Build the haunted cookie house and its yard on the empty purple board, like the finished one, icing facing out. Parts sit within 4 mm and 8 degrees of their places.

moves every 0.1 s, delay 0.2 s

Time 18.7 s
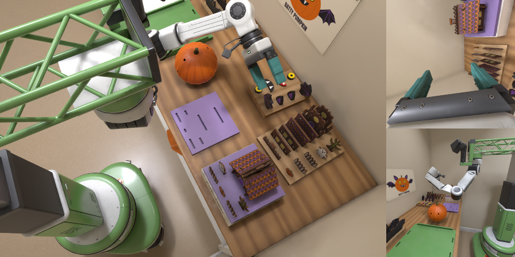C568 R559681357542543420474590535094e463698406

hold
hold
hold
hold
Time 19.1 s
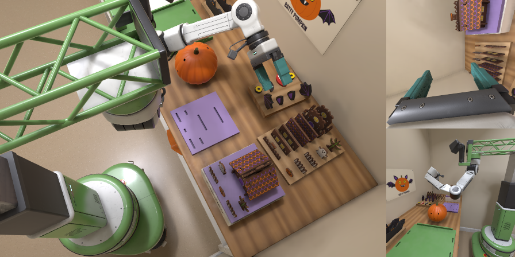C568 R563681357542543420474590534094e467698406

hold
R500498500
R500493500e500493500
R500485500e500485500
R500479500e500479500
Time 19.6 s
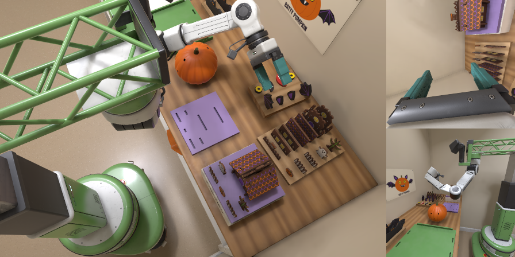C568 R563681357542543420474590534094e467697406

R500479500e500479500
R500483499e499483499
R499491499
hold
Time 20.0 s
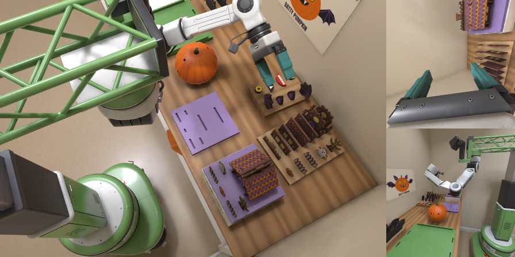C568 R563673357542543420474590534094e467690406

R500500500
hold
hold
R505505501500500500460
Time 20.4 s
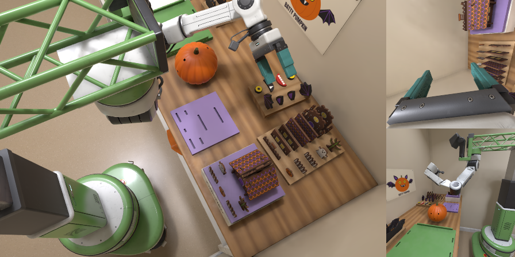C568 R563671357542543420474590534094e467688406

R511511502500499501460
R519521503498497505460
R525528505497495511500
R529532505495491518460
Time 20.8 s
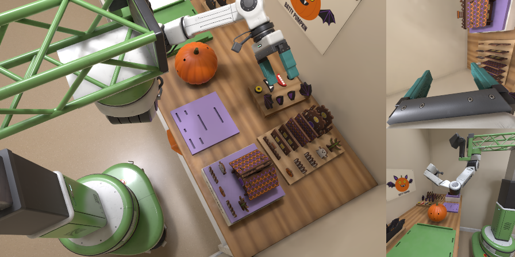C568 R566674357543543420472590534090e468688405

R529532505493487523460e517492502
R528532505492485525460e516491503
R528531506492484526460
R528531506493483526462
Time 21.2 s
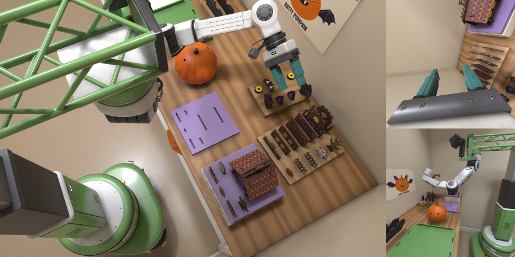C568 R577686359541547422449583523059e475688405

R527530505493483525500
R527530505493483525500
R527530505493482524500
R527530505493481524500e524492496
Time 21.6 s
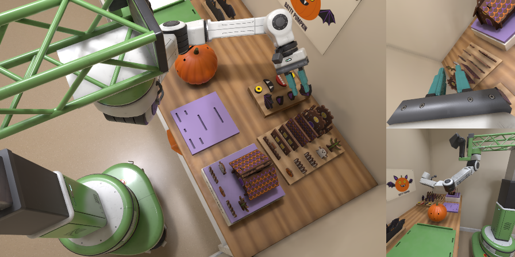C568 R589700362540554426419559498026e484685405

R527531505493481524500e526492495
R529532506493481523500e529494492
R529534505494482521500
R528532501496486515500
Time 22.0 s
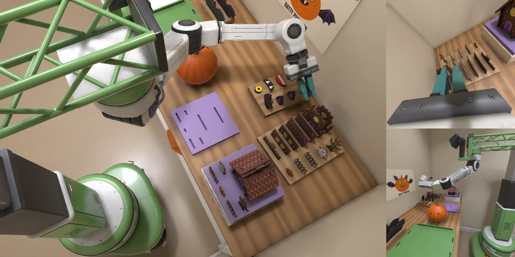C568 R602714364539561430408521467015e495681403

R525528498498491509500
R517521495499496504500
R510513493
R504506495
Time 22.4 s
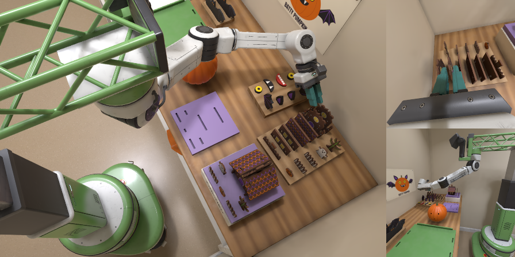C568 R613727365538564433413500451015e507682397

hold
hold
hold
hold
hold
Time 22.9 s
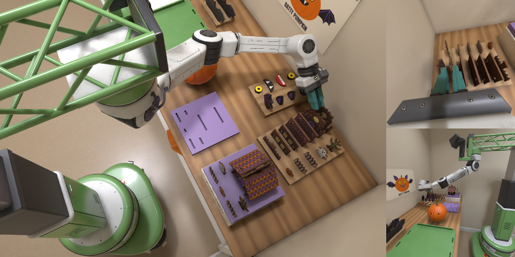C568 R615730363538564434413500450015e510683394

R503504494
R506509489
R508514485
R509514485500500500496
R507512487
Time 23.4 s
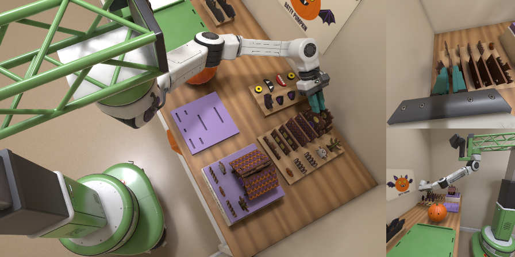C568 R616732360538564434413500450015e512684393

R505509491
R503505494500500500497
R502502496
R501501498500500500497
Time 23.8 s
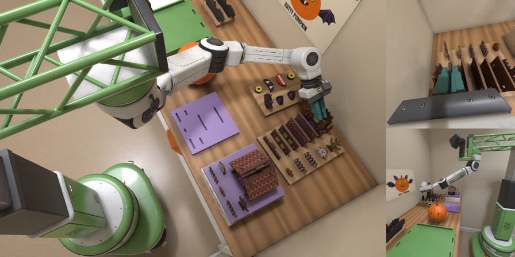C568 R619737356538564434413500450011e515686388

hold
hold
R500493500e498495504
R500483500e497490508
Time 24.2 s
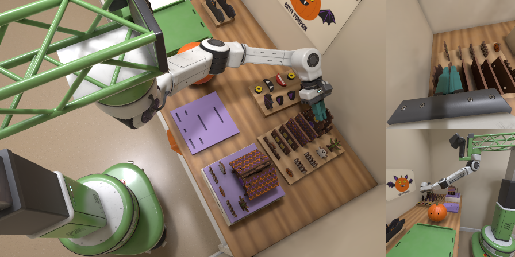C568 R619737355538564433413500451006e516687388

R499468500e496485513
R498457500e495481516
R495449500e492478518
R490446501e489477520
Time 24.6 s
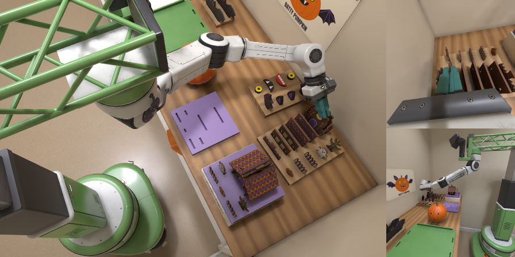C568 R619728355538564434413500450006e515683391

R480449501e482479522
R471455501e475483523
R460466502e465490523
R452478502499501500500e457497522
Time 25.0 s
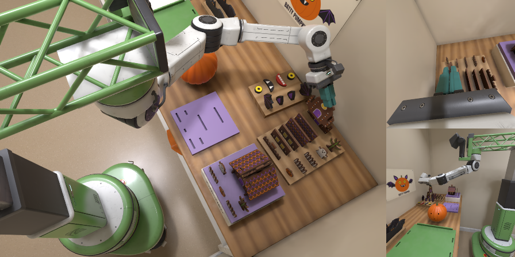C568 R615709355538565434413500450006e510674399

R446491502
R444502502500502500500
R444510502
R445516503e448515504
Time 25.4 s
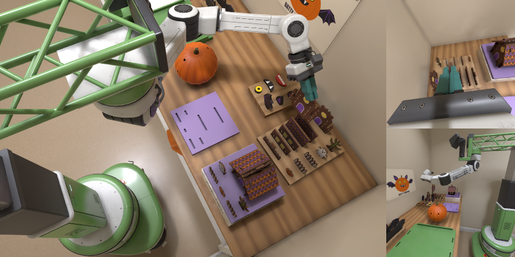C568 R593699356538564434413500451006e493672409

R445518503499502501500e447515500
R445519502e447515496
R446519502500502500500e446516492
R446519502e445515489
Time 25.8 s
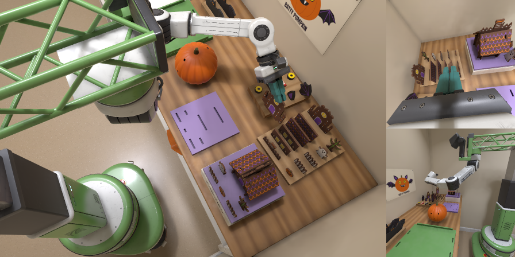C568 R570706357537564433412500452006e470678410

R445519502e445513485
R445519503499502500500e445511481
R446518503
R446518502
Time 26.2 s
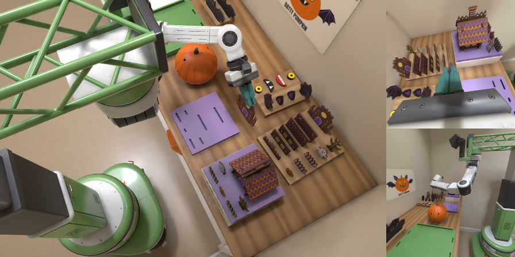C568 R547713358536564433412501453006e447684406

R446519502500501501500
R447520503
R453521503
R462520502500502500500
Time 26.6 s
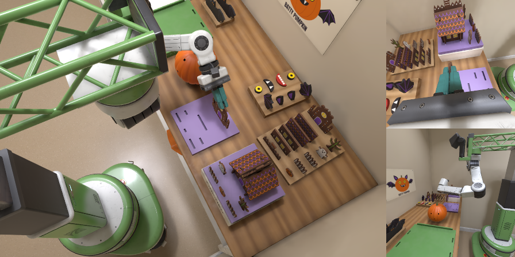C568 R527720359536564432411500454006e424687395

R477519501e482499486
R489516500
R496509500
hold
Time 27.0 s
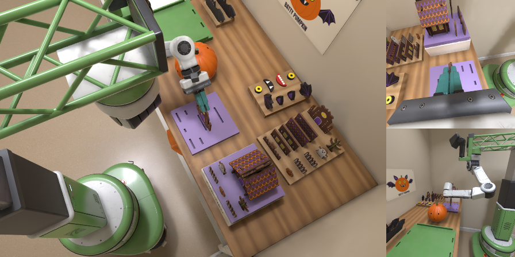C568 R511729359534564431410500455006e410687384

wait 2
R501500500
R501501500
R501503500
R500504500
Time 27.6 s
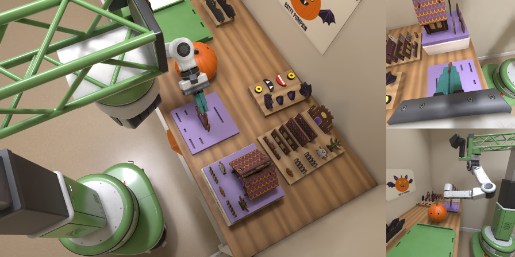C568 R510731359534564431410500456006e409688384

R500505500
R500505500
R500505500
R500504500
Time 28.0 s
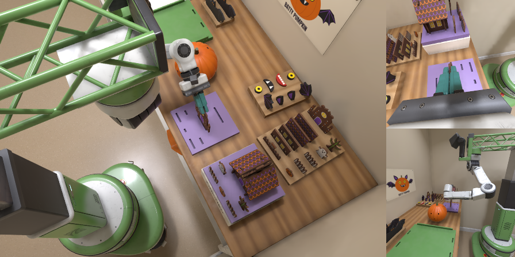C568 R510732360534564431410500456006e410688384

R500504500
R500505500
R500505500
R500505500
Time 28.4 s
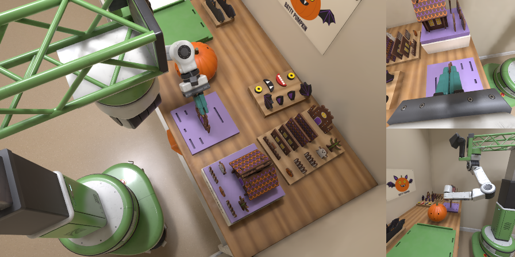C568 R510734360534564431410500456006e410689383

R500504500
R500504500
R500504500
hold
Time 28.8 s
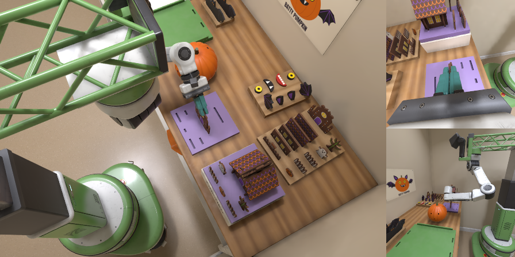C568 R510737360534564431410500456006e410690383

hold
R500500500500500500510
hold
hold
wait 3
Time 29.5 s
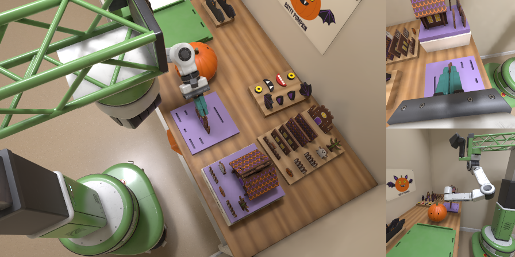C568 R510738360534564431410500456006e410690382

hold
hold
R497496504
R495490510
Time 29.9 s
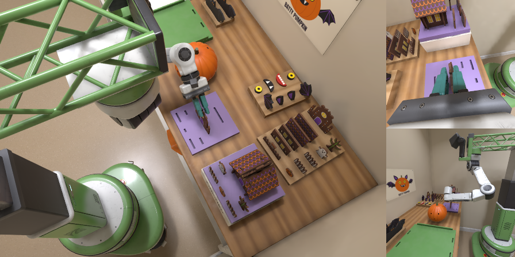C568 R510738360534564431410500456016e410691382

R492484516
R493482519
R503484517
R516488512
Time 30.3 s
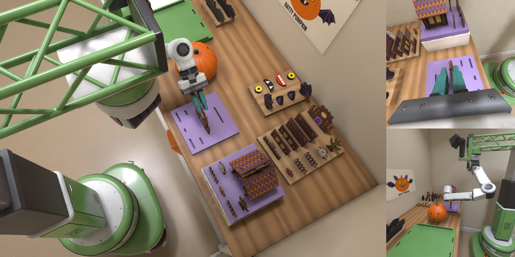C568 R508734364534564431410500456016e409688383

R532492507
R543495504500499500500
R550498502e543504525
R553499501
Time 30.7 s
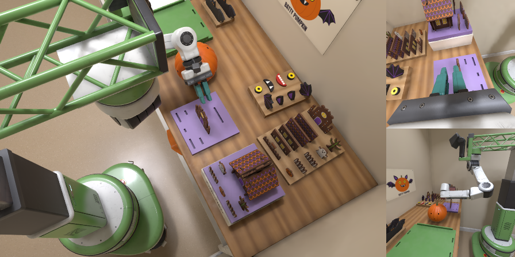C568 R512729369534564431410500456016e415686389

R555499500501499500500
R555499500501498499500
R555499500
R555499501500498500500e551498513
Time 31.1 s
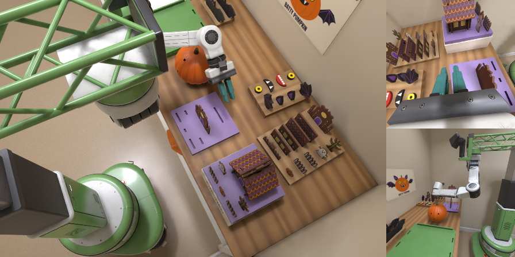C568 R536728370534564432411499455016e434688399

R555499500e551496511
R554499501e551496507
R554499501500498499500e551496504
R555499501e551494501
